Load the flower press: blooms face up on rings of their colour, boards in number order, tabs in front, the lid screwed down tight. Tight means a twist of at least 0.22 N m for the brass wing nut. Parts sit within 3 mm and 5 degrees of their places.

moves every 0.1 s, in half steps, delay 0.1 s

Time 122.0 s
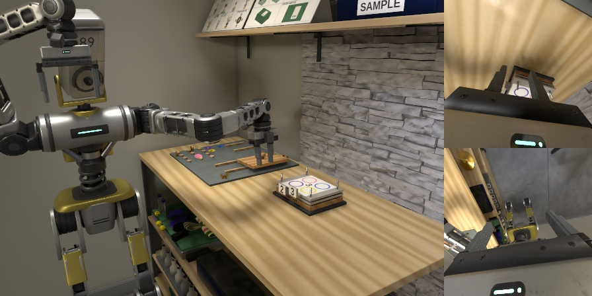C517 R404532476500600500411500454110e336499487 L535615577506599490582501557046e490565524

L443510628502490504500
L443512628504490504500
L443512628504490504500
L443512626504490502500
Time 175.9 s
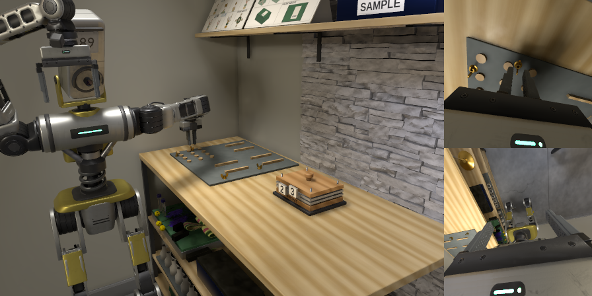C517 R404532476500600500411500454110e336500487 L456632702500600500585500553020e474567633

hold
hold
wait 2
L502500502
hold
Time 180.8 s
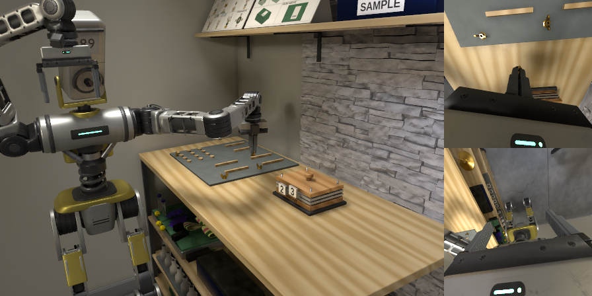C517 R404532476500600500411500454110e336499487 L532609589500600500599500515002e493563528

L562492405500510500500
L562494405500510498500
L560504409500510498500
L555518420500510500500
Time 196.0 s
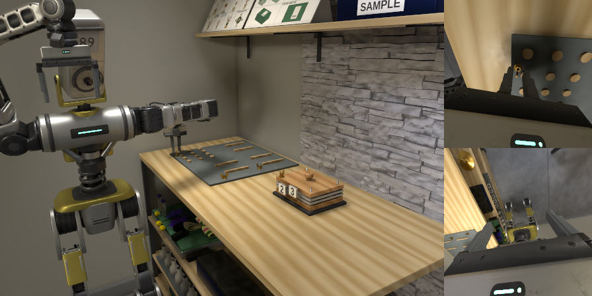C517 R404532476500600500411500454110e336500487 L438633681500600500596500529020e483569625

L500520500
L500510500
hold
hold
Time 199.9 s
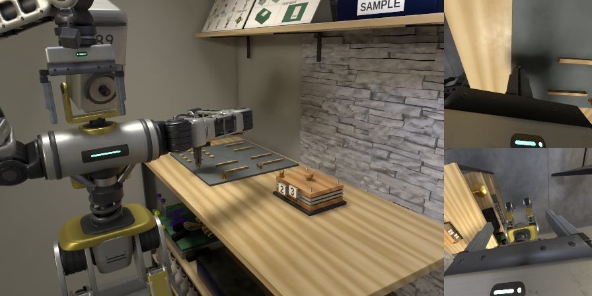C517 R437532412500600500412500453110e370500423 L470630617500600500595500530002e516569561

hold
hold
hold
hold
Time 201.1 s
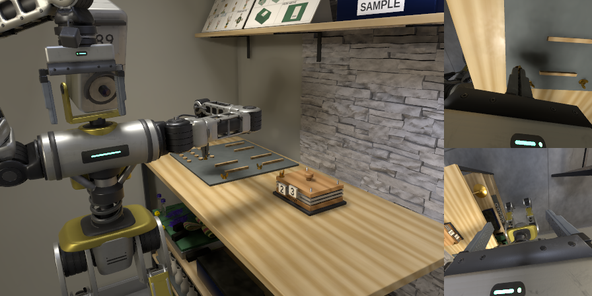C517 R437532412500600500412500453110e369500423 L485617608500600501596500529002e528566546

L617484425498504500500
L619484425
L619484425500502498500
L617484425500502498500
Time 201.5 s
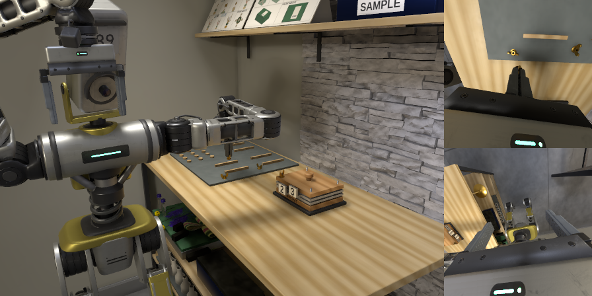C517 R437532412500600499412500453110e370500423 L510613592499600500596501527002e538566523

L617484425
L619486425500504500500
L619486425
L617486425498502500500e495490432
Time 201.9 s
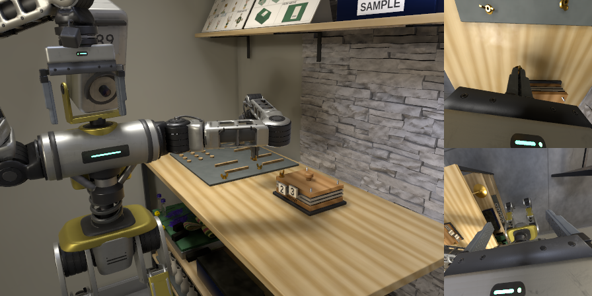C517 R437532412500600500412500453110e370500423 L535610576499600501597500525002e539567503

Re498498498 L617488427498502498500e494482442
L619490427500502498500e492482452
L619494425500502498500e492490462
L619498425500502498500
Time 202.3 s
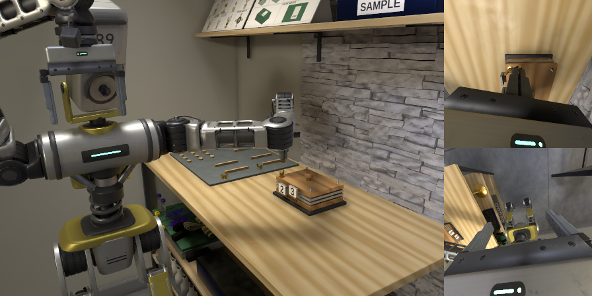C517 R437532412500600500411500453110e370500423 L561608560499600500597501524002e538564492

L617502427500502498500
L615504429500502498500
L607512434500502498500
L594520442500502498500
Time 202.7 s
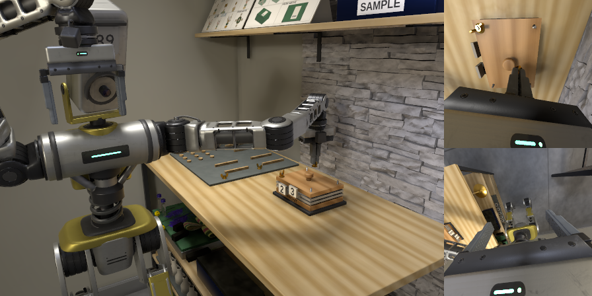C517 R437532412500600500412500453110e370500423 L586608544500600500598500522002e538563492

L559528466
L525528487
L506518500498500500500
hold
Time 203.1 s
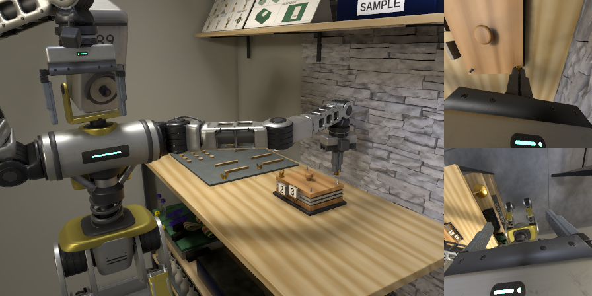C517 R437532412500600500412500453110e370500423 L596613537500600500598500521002e538565495

hold
hold
hold
hold
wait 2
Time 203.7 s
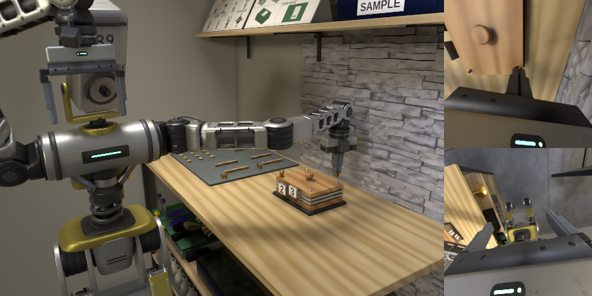C517 R437532412500600500412500453110e370500423 L596614538500600500598500521002e538565496

hold
L504504490
L505508482
L503514484
L502516494
L500514500
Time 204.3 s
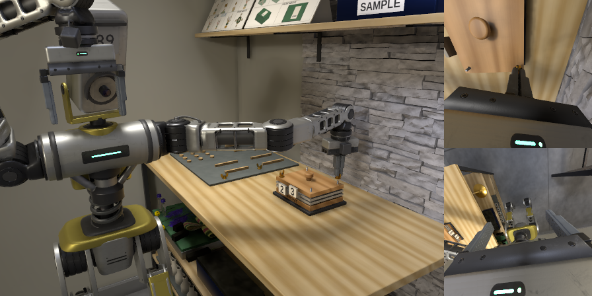C517 R437532412500600500412500453110e370500423 L597616535500600500598500521002e538566494

L500512500
hold
hold
L500502500
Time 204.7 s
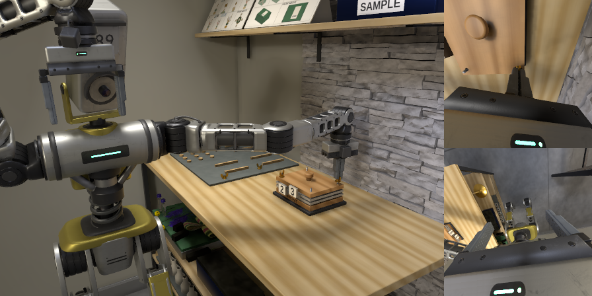C517 R437532412500600500412500453110e370500423 L597618535500600500598500521002e538567494

hold
hold
L500504500
L500508500500508498500
L502506500500546498500
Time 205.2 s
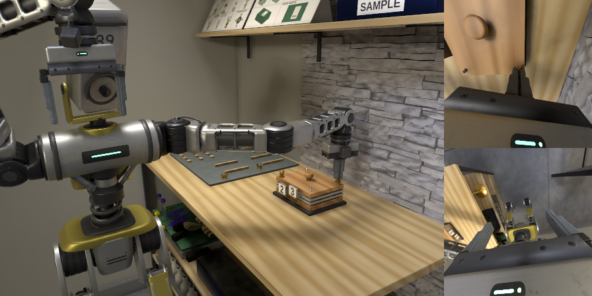C517 R437532412500600500412500453110e370500423 L597618535500600500598500521002e538568494

L502502500500588500500e500498502
L502500502500610500500
L502502502500606500529
L502502500500568500500
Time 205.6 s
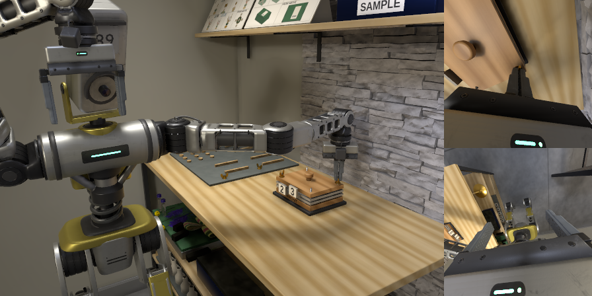C517 R437532412500600500412500453110e369500423 L597619535500600500591500459003e538568494

L500500500
hold
L502498502500498498500
L519500513502490494500
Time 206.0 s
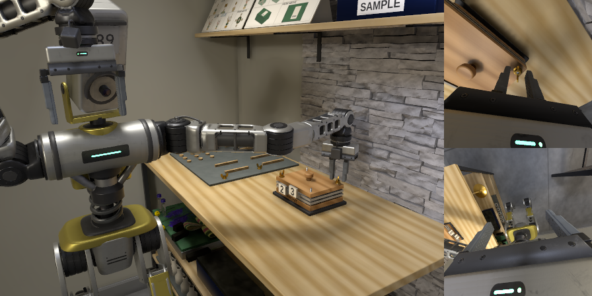C517 R437532412500600500412500453110e369500423 L597619535500600500581500442031e538568494

L535500523502482490500
L544500510502478490500
L544498490500476494500
L527498469500476496500
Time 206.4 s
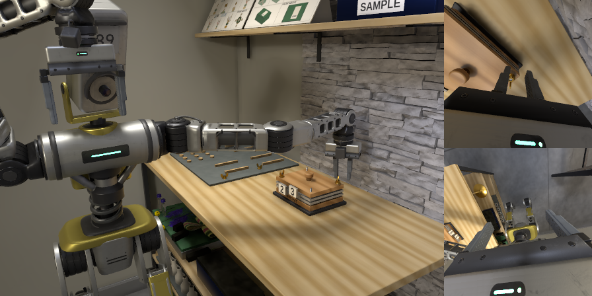C517 R437532412500600500412500453110e369500423 L604619538506600501588496453032e539568502

L506500458498478498500
L488500452498478498500
Re500500502 L474500457498476498500e489498432
L463500478498476500500
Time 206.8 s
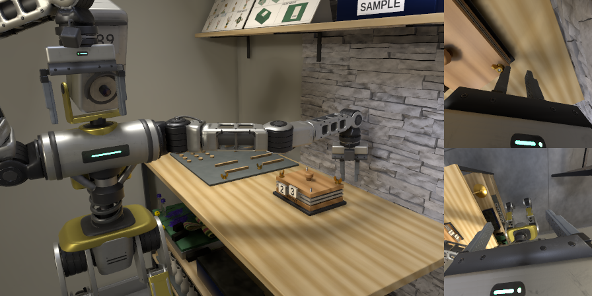C517 R437532412500600500412500453110e370500423 L605619529507600501595494468031e538568492

L456500508498476500500
L467500533498478502500
L484500547498478502500
L500500558500476500500
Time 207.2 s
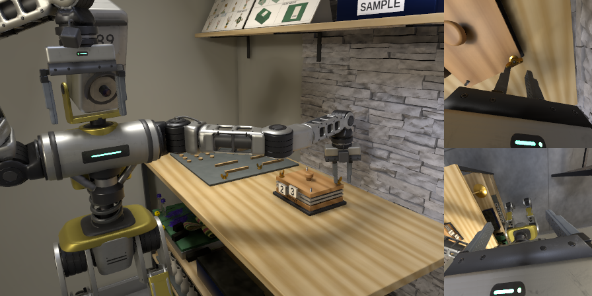C517 R437532412500600500411500453110e370500423 L598619531507600501599493485031e537568489

L514500557500476500500
L532498539500478500500
L543498512498478500500
L537500486498476498500
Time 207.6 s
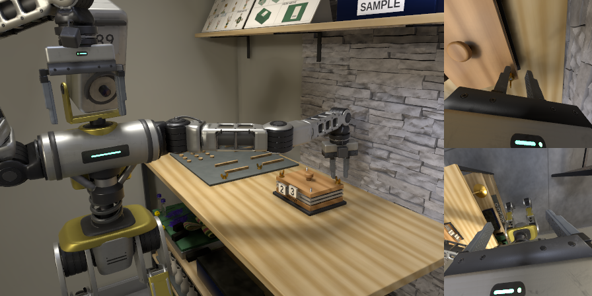C517 R437532412500600500412500453110e369500423 L602619541506600501600494502032e539567502

L527502467498476498500
L512500451498478498500
L498500450500478500500
L476500463498478500500
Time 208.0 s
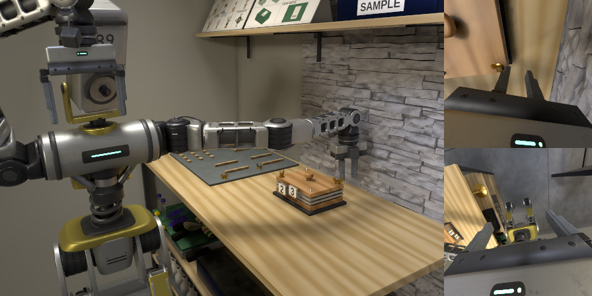C517 R437532412500600500412500453110e370500423 L607619534507600501598493519031e539567499

L459500486498478500500e489498436
L456500510498476500500
L461500532498476500500
L474500551498476500500
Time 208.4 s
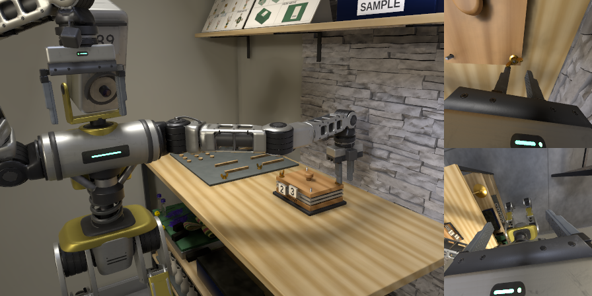C517 R437532412500600500411500453110e370500423 L599619532507600501593493536031e537567489

L486500557500478502500
L508500550500478502500
L531500533500478500500
L540500508500476498500
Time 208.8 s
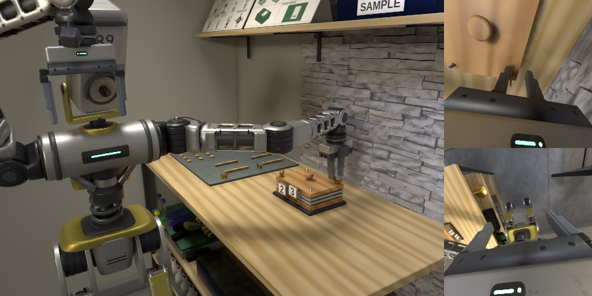C517 R437532412500600500412500453110e370500423 L599619542506600501586494551032e539567499

L539500484498476498500
L531500465498478498500
L522500457498478498500
L498500456498478500500
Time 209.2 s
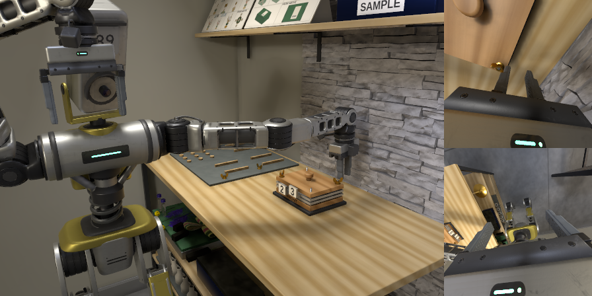C517 R437532412500600500412500453110e370500423 L606619539506600502576494565031e539567502

L473500467498476500500
L457500486498476498500
L450500508498478500500e490494450
L453500530498478500500e495494478
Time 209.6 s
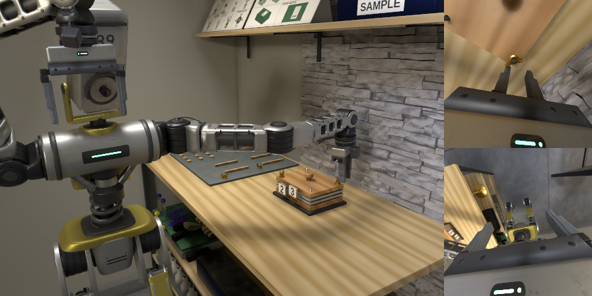C517 R437532412500600500412500453110e370500423 L600619534507600502563494577031e537567490

L460500542498476502500
L486500547498476500500
L512500544498478500500
L531500527500478500500
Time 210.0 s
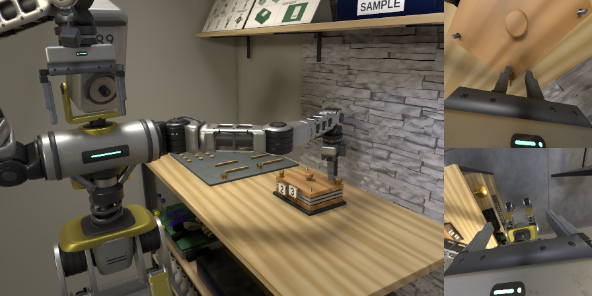C517 R437532412500600500411500453110e369500423 L595619542507600501549496587032e538567494

L542500506500478500500
L545500484498478500500
L539500472498476498500
L516502461498476498500
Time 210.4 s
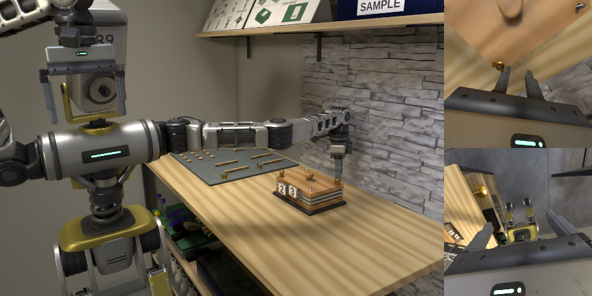C517 R437532412500600500412500453110e370500423 L603619543506600501534497594031e539567503

L492500458500476498500
L467500471498478500500
L453502486496480504500
L466502493496486508500
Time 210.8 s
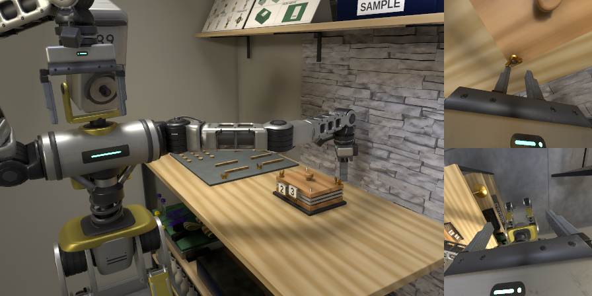C517 R437532412500600500412500453110e370500423 L600619536506600501517498598031e538567492

L486500493498496512500
L500500494498500510500
hold
L500500500
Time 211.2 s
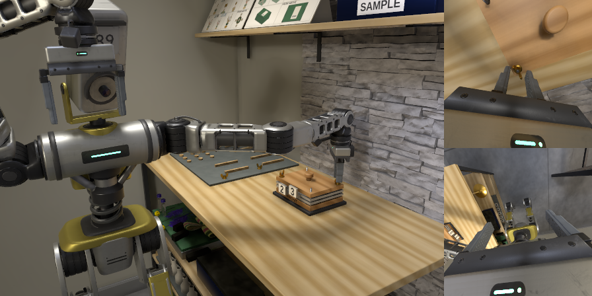C517 R437532412500600500412500453110e370500423 L597619535500600500513500599031e538567494

L498500500500500500468
hold
L500500500
hold
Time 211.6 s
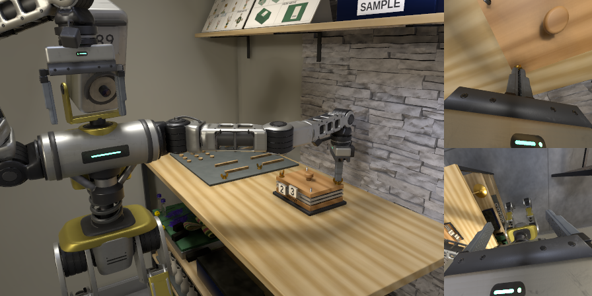C517 R437532412500600500412500453110e370500423 L597619535499600500513500599002e538567494

hold
hold
L500500500500538500504e500494498
L500500500500578500500
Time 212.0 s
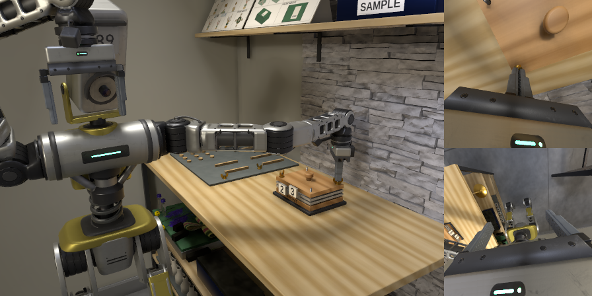C517 R437532412500600500412500453110e370500423 L597619535499600500523500597002e538567494

L500500500500594500500
L500500500500594500500
L500500500500594500500
L500500500500596500500e500498498
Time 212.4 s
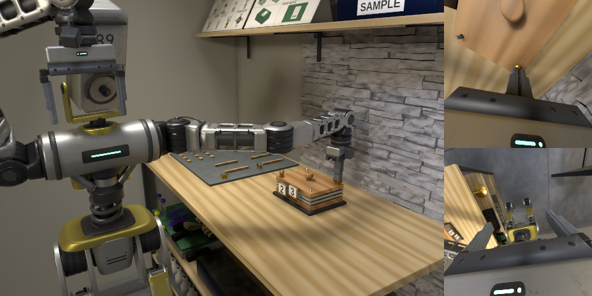C517 R437532412500600500412500453110e370499423 L597619535500600500580500560003e538568493

L500500500500596500500
L500500500500596500500
L500500500500596500500
L500500500500592500500
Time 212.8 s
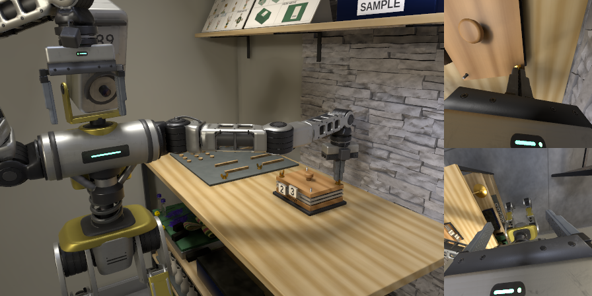C517 R437532412500600500412500453110e370500423 L597619535500600501600500495003e538568493

L500500500500572500500e502494502
Re500500500 L500500500500548500504
L500500500500498500500
L500500500500482500504
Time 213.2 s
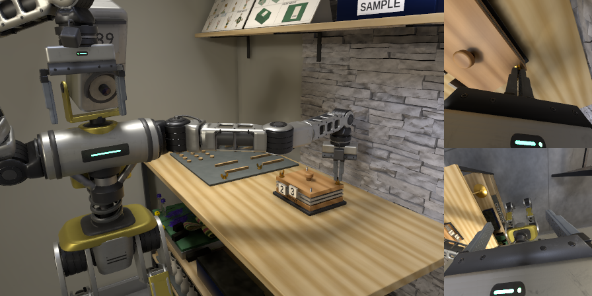C517 R437532412500600500411500453110e369500423 L597619535501600500594500467004e538568493

L500500500500492500504
L500500500500502500500
hold
L500500500500502500523
hold
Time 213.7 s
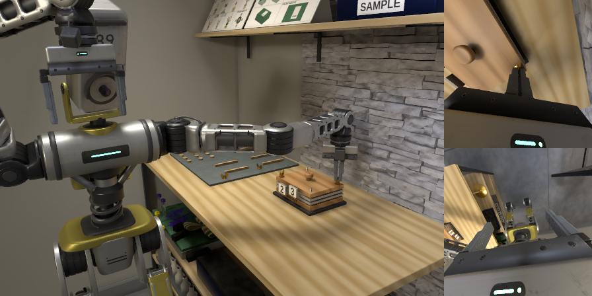C517 R437532412500600500412500453110e370500423 L597619535500600501596500471003e538568493

hold
hold
hold
hold
L489474514500496500500
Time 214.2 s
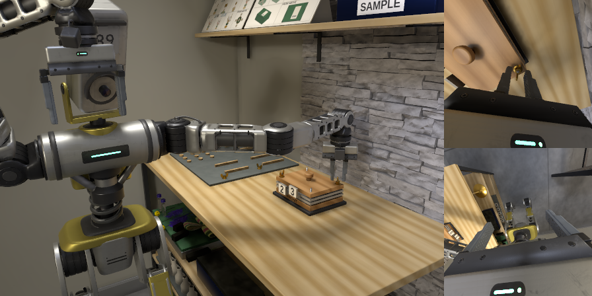C517 R437532412500600500412500453110e370500423 L597619535500600500595500470026e538568493

L476452537500490500500
L453458572500480500500
L434480601500470500500
L423494615500464500500
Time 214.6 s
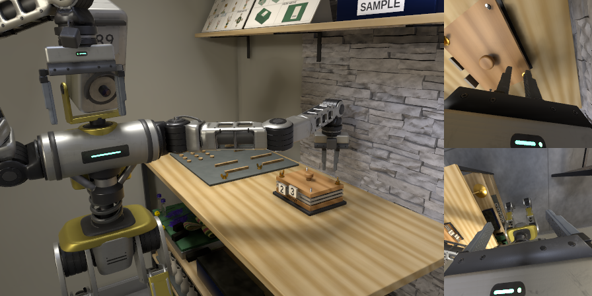C517 R437532412500600500412500453110e370500423 L588611549501600501599499483026e538565496

L421498617498464500500e506496554
L423500617500464502500e503492562
L423502617500464502500
L423508615500466500500
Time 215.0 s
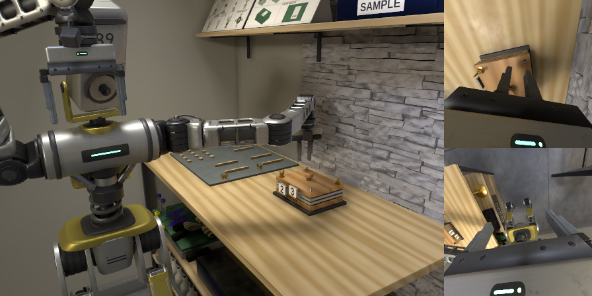C517 R437532412500600500411500453110e369499423 L571611574500600500599500510026e539565509

L423514615500466500500
L425524613500466500500
L425532613500466500500
L425536613500466500500
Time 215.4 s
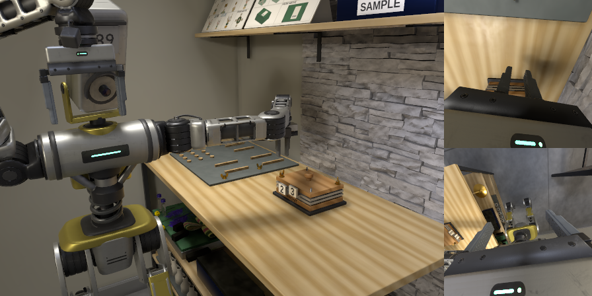C517 R437532412500600500412500453110e369499423 L554616598500600499594500535026e536565529

L427538611500466502500
L432548601502470502500
L442556586502474500500
L464554554502484498500
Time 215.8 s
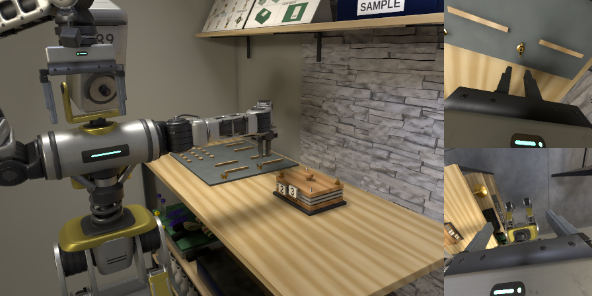C517 R437532412500600500412500453110e369499423 L540626620500600499583501555026e526567549

L487544525500492500500
L500526504500498500500
hold
hold
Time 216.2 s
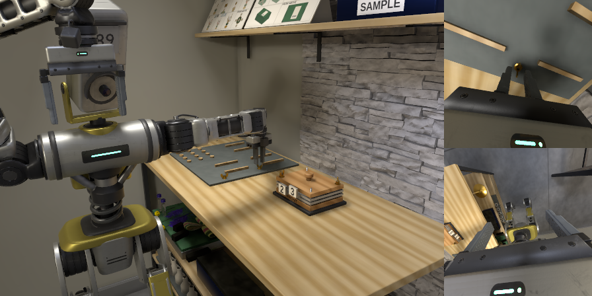C517 R437532412500600500412500453110e369499423 L538633623500600499581500558026e523568553

hold
hold
hold
L500518500
L500536500
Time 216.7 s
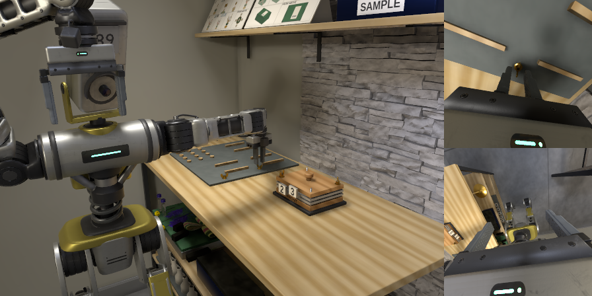C517 R437532412500600500412500453110e369499423 L538634623500600500581500558026e523568553

L500530500
L500514500
hold
R500500500
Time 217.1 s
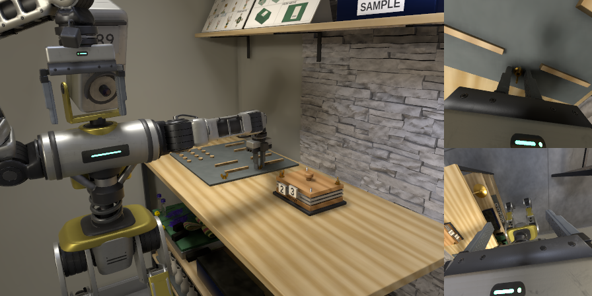C517 R437532412500600500412500453110e369499423 L538638623500600499581500558026e523569554

L500500500500500500474
hold
hold
hold
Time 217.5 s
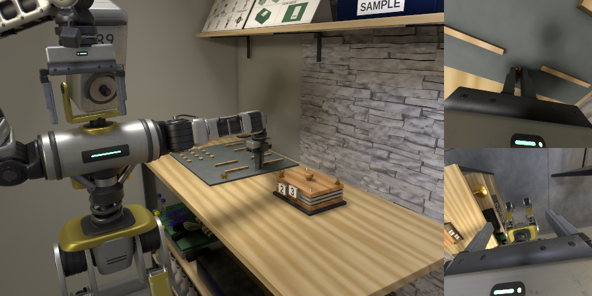C517 R437532412500600500412500453110e369499423 L538638623500600499581500558012e523569554

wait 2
L504468498
L508436492500502500500
L525428467500506500500
L544436444500508500500
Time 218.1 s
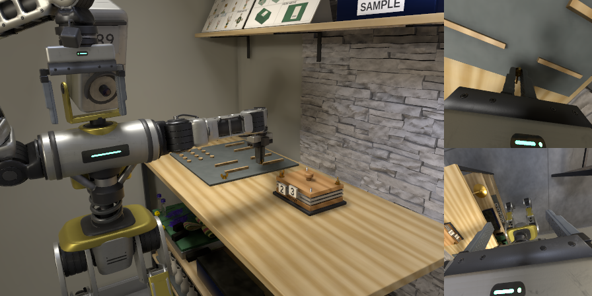C517 R437532412500600500412500453110e370499423 L540628620500600500582500557012e526567550

L557448428500510500500
L561458423500510500500
L563462421500510500500
L563464421500510500500
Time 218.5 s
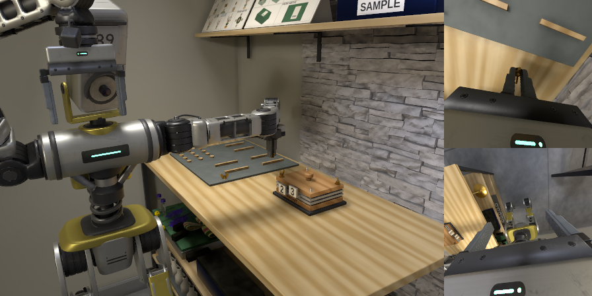C517 R437532412500600500412500453110e369499423 L553618604500600500586499550012e534566534

L561464421500510502500
L563464421498510500500
L563466419498510500500
L563472419500512500500
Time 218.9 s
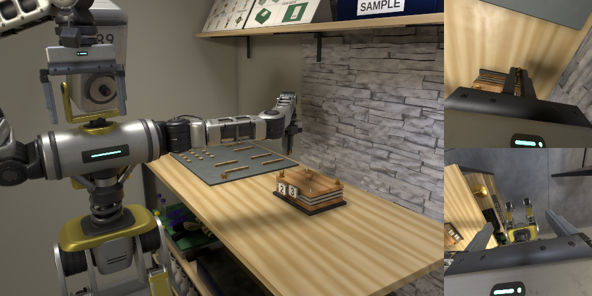C517 R437532412500600500412500453110e369499423 L566610587500600500590500544012e538565522

L561492423500512500500
L553514434500510500500
L532528459
L513528485
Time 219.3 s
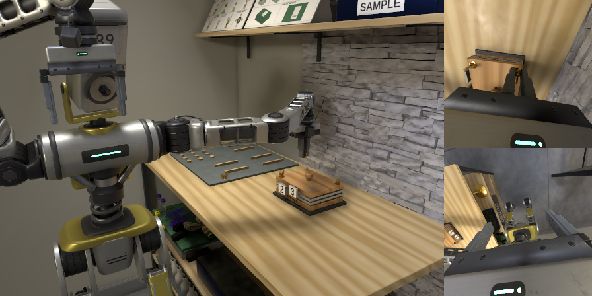C517 R437532412500600500412500453110e369499423 L577611573500600500593500537012e539565513

L502516498
hold
hold
hold
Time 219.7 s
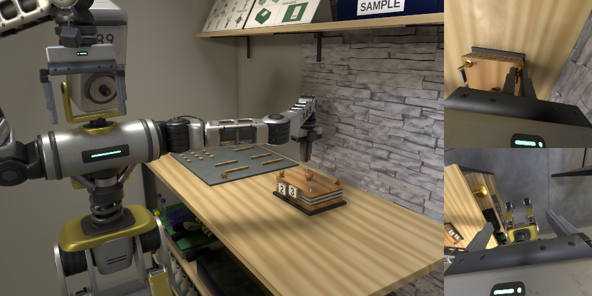C517 R437532412500600500412500453110e369499423 L577613573500600500593500538012e539566512

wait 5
L504508492
L507516486
L505518486
L504516492
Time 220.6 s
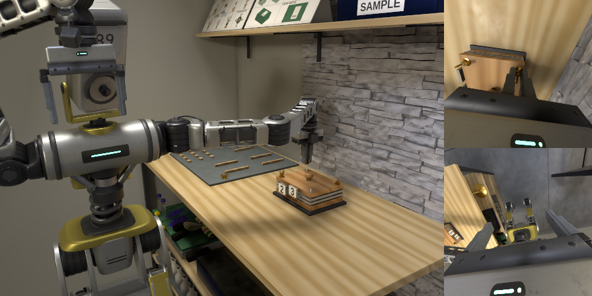C517 R437532412500600500412500453110e369499423 L578616571500600500593500538012e539567511

L502514496
L500512500
L500512500
L500510500
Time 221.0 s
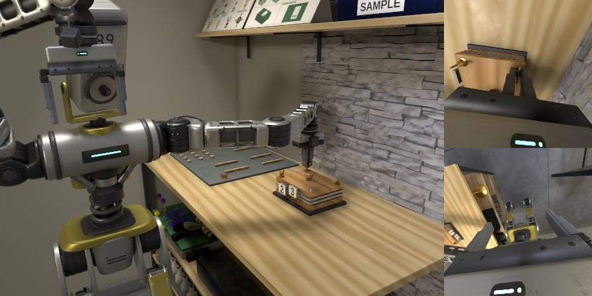C517 R437532412500600500412500453110e369499423 L578619571500600500593500538012e539568510

L500506500
hold
hold
hold
L500504500
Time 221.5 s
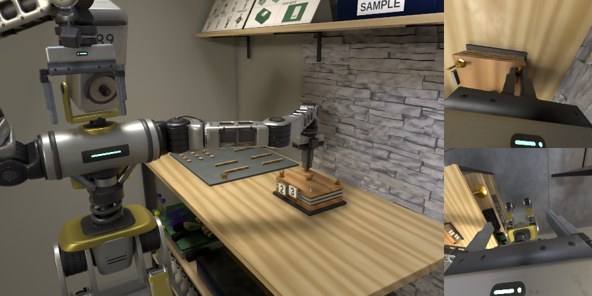C517 R437532412500600500412500453110e369499423 L578620571500600500593500538012e539568510

L500508502500508500500
L500508502500546500500
L500502502500588500500
L500502502500610500500
